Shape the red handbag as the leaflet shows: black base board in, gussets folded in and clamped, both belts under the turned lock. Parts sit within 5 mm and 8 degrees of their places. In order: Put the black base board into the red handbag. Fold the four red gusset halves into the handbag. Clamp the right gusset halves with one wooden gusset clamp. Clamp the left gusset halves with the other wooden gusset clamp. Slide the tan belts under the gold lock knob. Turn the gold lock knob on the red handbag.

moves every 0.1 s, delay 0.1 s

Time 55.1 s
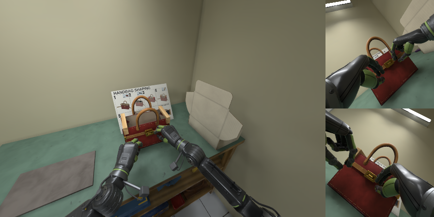C531 R494607359441554560462416539006t515536624i524557625m507557625r490540566l478539559e584623272 L472607337511561579492579440005t515464624i524443625m506443625r490460566l478461559e402620246

hold
hold
L500499499
R499500499
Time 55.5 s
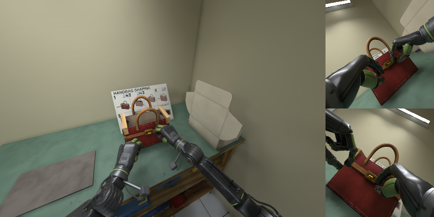C531 R494607359440553560463415538006t515536624i524557625m507557625r490540566l478539559e584622273 L472607337511561579492579440005t515464624i524443625m506443625r490460566l478461559e402620246

hold
R499499499
hold
hold
hold
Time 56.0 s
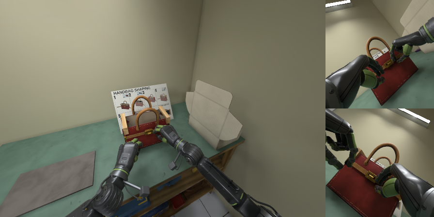C531 R493607359440553560463415538006t515536624i524557625m507557625r490540566l478539559e584623273 L472607337511561579492579440005t515464624i524443625m506443625r490460566l478461559e402620246

R500500501
R499501503499499500500
R499500503
R500498501
R498494498
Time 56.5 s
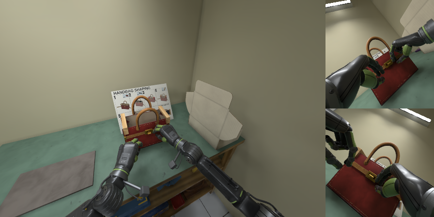C531 R493608360440554559462416538005t515536624i524557625m507556624r490540566l478539559e584621274 L472607338511561579492579440005t515464624i524443625m506443625r490460566l478461559e402620246

R496490495m500502501
R493490494
R491494494
R493500496499500503500
